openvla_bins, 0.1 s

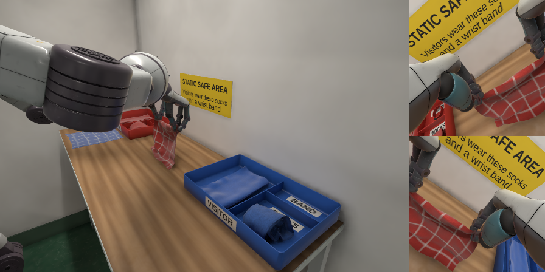R -114 -41 944, -1 93 36, 76 -22 61, 0, tips 22 48 153, 32 64 155, 5 58 153. L -222 -99 1085, -2 93 36, -85 18 -50, 0, tips 20 -50 153, 30 -59 154, 5 -62 154. Base. Camera 477, 1 -93 -36

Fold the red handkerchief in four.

132 131 132 128 128 128 0 128 128 128 128 128 128 128 128 128 132 131 132 128 128 128 0 128 128 128 128 128 128 128 128 128 128 128 128
